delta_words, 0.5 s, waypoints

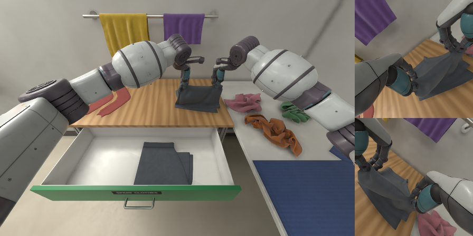R 230 358 680, 0 100 4, -15 -4 99, 0, tips 24 54 151, 31 72 154, 6 70 154. L 41 358 679, 0 100 1, -14 1 -99, 0, tips 24 -50 152, 32 -71 154, 5 -70 154. Base. Head 0 42. Camera 674, 0 67 74, 100 0 0

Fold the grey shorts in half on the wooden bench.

R down 15 near 35 tipaway 0t502524489i499480492m500493497 L down 20 near 35 tipnear 1 open 1t501473488i497521491m501509496 B500500500
